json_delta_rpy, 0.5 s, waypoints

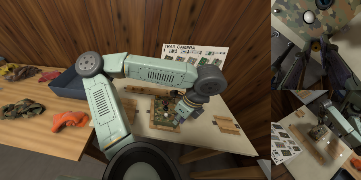R 462 -158 83, 0 0 -100, 68 -73 0, 18. Base. Camera 236 12 490, 69 10 -71, 15 -99 0

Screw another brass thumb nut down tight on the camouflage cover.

{"arm": {"position": {"x": 0.3, "y": 0.0, "z": -0.1}, "rotation": {"roll": 0.0, "pitch": 0.0, "yaw": -66.4}, "grip": 0.10}}
